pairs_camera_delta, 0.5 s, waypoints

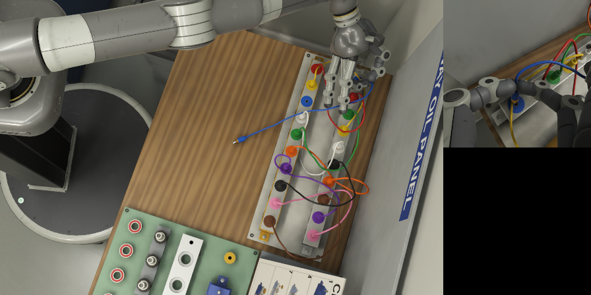R 368 -160 1415, 39 78 48, -82 53 -20, 0, tips 0 -14 158, 30 106 171, 0 8 161, -30 106 170. Base. Camera 1408, 0 -23 -97

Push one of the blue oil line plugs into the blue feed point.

position x=+23 y=-15 z=+4 rotation rx=-0.1 ry=-1.0 rz=-5.2 grip=+1 thumb thumb_x=+0 thumb_y=+3 thumb_z=-2 index index_x=+0 index_y=-1 index_z=+1 middle middle_x=+0 middle_y=-6 middle_z=-4 ring ring_x=+0 ring_y=-2 ring_z=+2 | base forward=+0 left=+0 turn_left=+0.0
